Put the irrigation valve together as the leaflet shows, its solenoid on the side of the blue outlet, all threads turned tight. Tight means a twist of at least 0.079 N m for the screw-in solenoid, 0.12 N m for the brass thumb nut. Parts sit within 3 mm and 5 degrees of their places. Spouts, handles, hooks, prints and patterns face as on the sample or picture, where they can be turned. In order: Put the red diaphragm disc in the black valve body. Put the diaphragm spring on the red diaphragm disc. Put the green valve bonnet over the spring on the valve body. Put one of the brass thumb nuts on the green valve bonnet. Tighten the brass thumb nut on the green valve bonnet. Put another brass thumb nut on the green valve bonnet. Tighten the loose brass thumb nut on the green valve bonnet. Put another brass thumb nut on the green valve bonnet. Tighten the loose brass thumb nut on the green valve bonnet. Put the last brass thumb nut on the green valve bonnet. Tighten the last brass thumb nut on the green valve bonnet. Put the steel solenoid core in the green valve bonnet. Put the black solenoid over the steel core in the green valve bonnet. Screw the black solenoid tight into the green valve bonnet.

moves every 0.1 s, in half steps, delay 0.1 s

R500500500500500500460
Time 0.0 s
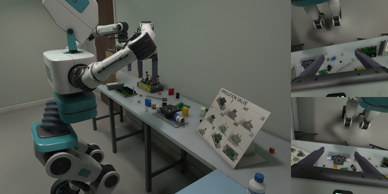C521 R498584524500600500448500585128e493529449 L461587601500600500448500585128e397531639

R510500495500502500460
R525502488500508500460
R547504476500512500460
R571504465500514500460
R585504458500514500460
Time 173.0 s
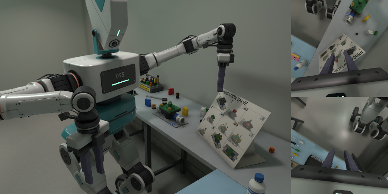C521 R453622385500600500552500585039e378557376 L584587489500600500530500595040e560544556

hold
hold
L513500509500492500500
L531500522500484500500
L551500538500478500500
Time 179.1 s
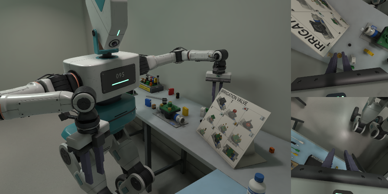C521 R453622385500600500552500585039e378557376 L590621531501600500406501533019e546565590

L398500517501462503500
L397502519501462503500
L399502520501462503500e452530538
L405500517499464504500e455532533
L425500513499470504500
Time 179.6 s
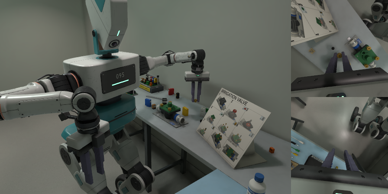C521 R453622385500600500552500585039e378558376 L563621536501600500400501497019e532573602

L451502509501476503500
L476502504
L493500500499496502500
hold
hold
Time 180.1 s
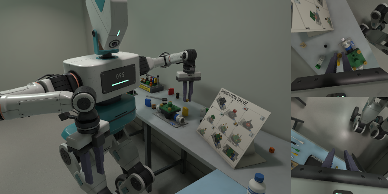C521 R453622385500600500552500585039e378557376 L556621537500600500401500486019e529575604

B498500500
B490500500
B476500500
B466500500
B465500500
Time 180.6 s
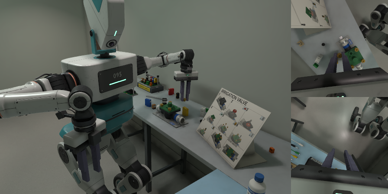C521 R446622391500600500552500585039e371557382 L549621543500600500401500486019e522575610

B476500500
hold
hold
L503502499502500501500
L499500502
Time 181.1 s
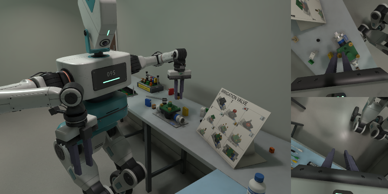C521 R442622395500600500552500585039e367557386 L545622547500600500401500486019e518575614

hold
hold
L508508505500512500500
L515516510500522500500
L510522507500524500500
L502524504500526500500
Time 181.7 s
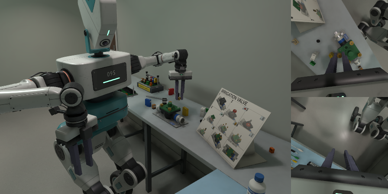C521 R442622395500600500552500585039e367557386 L547624548499600500400499497019e517575614

L500516500500546500500
L500506500500570500500
L500500500500578500500e500504500
L500498500500578500500
L500500500500580500500
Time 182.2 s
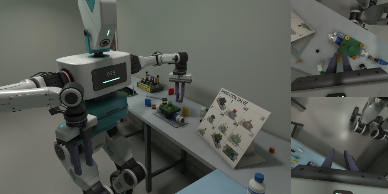C521 R442622395500600500552500585039e367558386 L547627548500600501414500551019e516575615

L500500500499576502500
L500500500499546502500
L500500500500514500500
hold
hold
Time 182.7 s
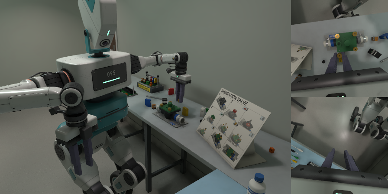C521 R442622395500600500552500585039e367558386 L547627548500600500444499583019e516574615

hold
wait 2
L497504498
L492510495
L492512495e501508498
L493512496
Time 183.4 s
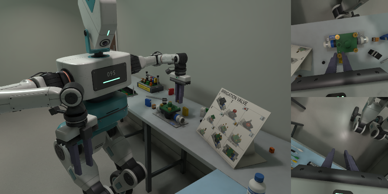C521 R442623395500600500552500585039e367558386 L546629548500600501444499583019e516575615

L495514497
L498516499
L500518500
L500518500
L500518500
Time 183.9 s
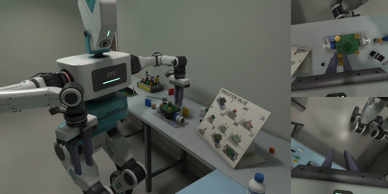C521 R442622395500600500552500585039e367558386 L545633547499600501444499583019e515575615

L500516500
L500510500
hold
hold
L500502500500546500500
L500502500500592500500
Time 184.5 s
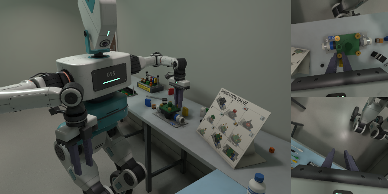C521 R442622395500600500552500585039e367558386 L545635547500600501448499585019e515575615

L500502500500606500500e497506501
L500502500500600500510
L500500500500562500507
L500500500500520500500
hold
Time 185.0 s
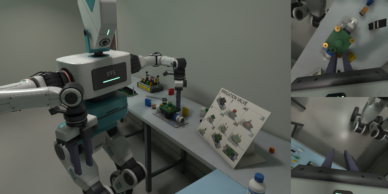C521 R442623395500600500552500585039e367557386 L545635547500600501522499598029e515575615

L500500500500500500500
L500494500
L500490500500494500500
L500492500500458500500
L500498500500422500500
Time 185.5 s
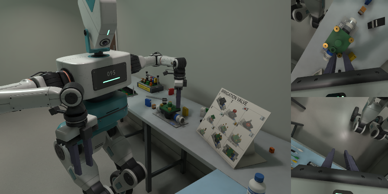C521 R442622395500600500552500585039e367557386 L545634547500600500516500599026e515575615

L500500500500406500500e499506502
L500500500500404500500
L500500500500404500500
L500500500500404500500
L500500500500404500500e500504500
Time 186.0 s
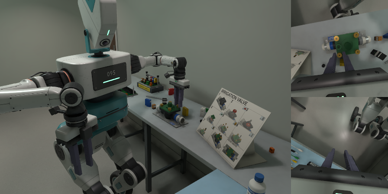C521 R442622395500600500552500585039e367557386 L545634547500600501433499574026e515575615

L500500500500410500500
L500500500500444500500
hold
hold
L500500500498500499489
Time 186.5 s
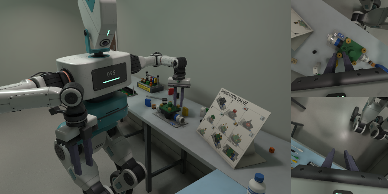C521 R442622395500600500552500585039e367557386 L545634547499600501405499530026e515575615

hold
hold
hold
hold
hold
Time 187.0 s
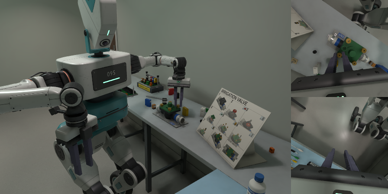C521 R442622395500600500552500585039e367557386 L545634547500600500405500530018e514575615

L500500500502508501500
L500500500502542501495
L500500500500578500500e501500498
L500500500500592500500
L500500500500596500500
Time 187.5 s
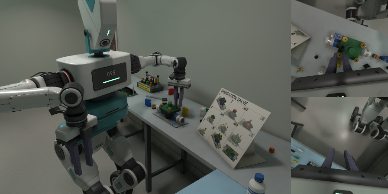C521 R442622395500600500552500585039e367557386 L545634547500600500424500566018e515575615

L500500500500596500500e501502498
L500500500500596500500
L500500500500596500500
L500500500500590500510e501500498
L500500500500556500507
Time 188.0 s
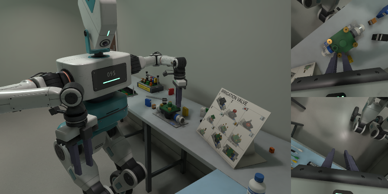C521 R442622395500600500552500585039e367558386 L545634547500600500506500600018e515575615

hold
hold
L500502500500492500500
L500502500500458500500
L500500500500422500500e502502497
